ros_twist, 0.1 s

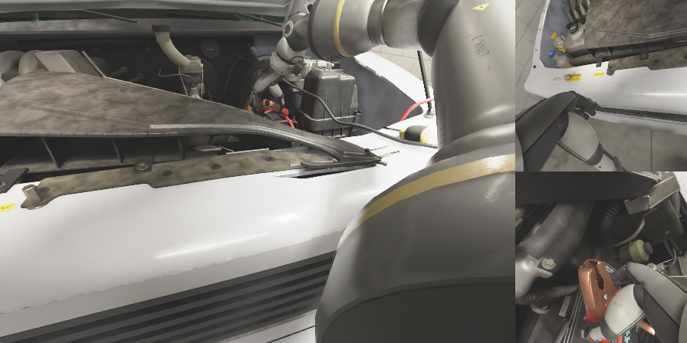R 654 -650 901, -9 -26 -96, 92 35 -18, 42, tips 12 6 105, 18 55 105, 4 66 105, -10 78 102, -22 75 92. L 529 -74 1091, -29 0 -96, -96 0 29, 81, tips 13 10 103, 18 -89 104, 3 -89 105, -11 -90 102, -24 -88 86. Camera 367 -78 1115, 41 -73 -54, -87 -49 0

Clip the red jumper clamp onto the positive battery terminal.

right_twist: {linear: {x: 0.050, y: -0.061, z: -0.019}, angular: {x: -0.24, y: 0.06, z: -0.63}}
right_gripper: {position: 0.028}
right_thumb: {thumb_x: 0.000, thumb_y: 0.000, thumb_z: 0.000}
right_index: {index_x: 0.000, index_y: 0.000, index_z: 0.000}
right_middle: {middle_x: 0.000, middle_y: 0.000, middle_z: 0.000}
right_ring: {ring_x: 0.000, ring_y: 0.000, ring_z: 0.000}
right_little: {little_x: 0.000, little_y: 0.000, little_z: 0.000}
left_twist: {linear: {x: 0.000, y: 0.000, z: 0.000}, angular: {x: 0.00, y: 0.00, z: 0.00}}
left_gripper: {position: 0.081}
left_thumb: {thumb_x: 0.000, thumb_y: 0.000, thumb_z: 0.000}
left_index: {index_x: 0.000, index_y: 0.000, index_z: 0.000}
left_middle: {middle_x: 0.000, middle_y: 0.000, middle_z: 0.000}
left_ring: {ring_x: 0.000, ring_y: 0.000, ring_z: 0.000}
left_little: {little_x: 0.000, little_y: 0.000, little_z: 0.000}
